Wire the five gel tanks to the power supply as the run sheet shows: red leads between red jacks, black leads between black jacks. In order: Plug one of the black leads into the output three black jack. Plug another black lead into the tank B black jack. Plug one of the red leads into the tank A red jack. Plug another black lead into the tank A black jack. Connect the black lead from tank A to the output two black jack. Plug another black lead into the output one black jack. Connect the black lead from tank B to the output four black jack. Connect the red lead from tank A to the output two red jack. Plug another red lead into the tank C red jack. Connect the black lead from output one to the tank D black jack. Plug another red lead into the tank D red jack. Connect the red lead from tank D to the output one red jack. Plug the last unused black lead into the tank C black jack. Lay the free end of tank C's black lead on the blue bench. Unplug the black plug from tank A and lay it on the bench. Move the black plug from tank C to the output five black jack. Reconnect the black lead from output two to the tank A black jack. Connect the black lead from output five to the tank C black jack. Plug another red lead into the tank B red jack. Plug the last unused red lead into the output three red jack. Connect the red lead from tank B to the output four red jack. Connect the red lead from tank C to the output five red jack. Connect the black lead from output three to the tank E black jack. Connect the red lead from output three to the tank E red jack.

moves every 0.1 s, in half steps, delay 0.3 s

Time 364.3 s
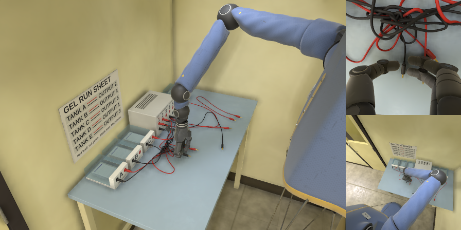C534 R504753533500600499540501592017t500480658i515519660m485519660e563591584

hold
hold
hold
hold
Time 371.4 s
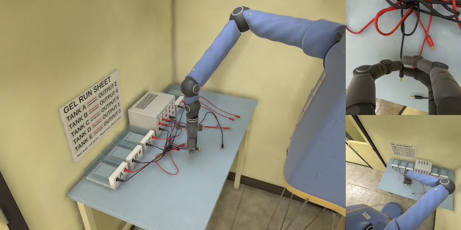C534 R517746534500600500509500600000t500486659i515504660m485511660e580596595

R507496497
R507496497i500494497m500493497
R509498496t500509494
R509498496
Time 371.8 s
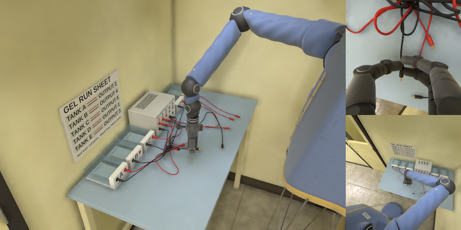C534 R518746534500600500509500600000t500487659i515504660m485510660e581596595

R509498498
R509496498
R509496496
R509498496
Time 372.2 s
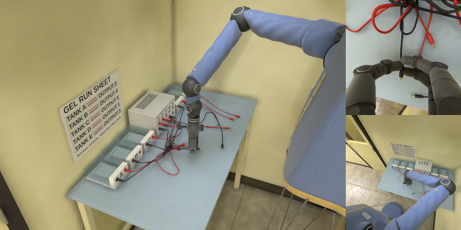C534 R519746534500600500509500600000t500487659i515504660m485510660e581596596

R509498498
R511498498
R511496496
R511496496
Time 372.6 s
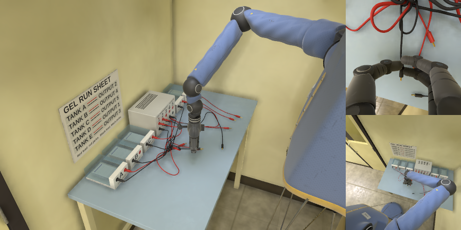C534 R520746533500600500509500600000t500487659i515503660m485510660e582596596

R511498498
R511498498
R511498498
R511498498
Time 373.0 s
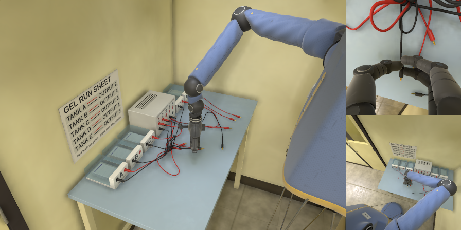C534 R521746533500600500509500600000t500487659i515503660m485510660e583596597

R511498498
R511498498
R513498497
R513498497
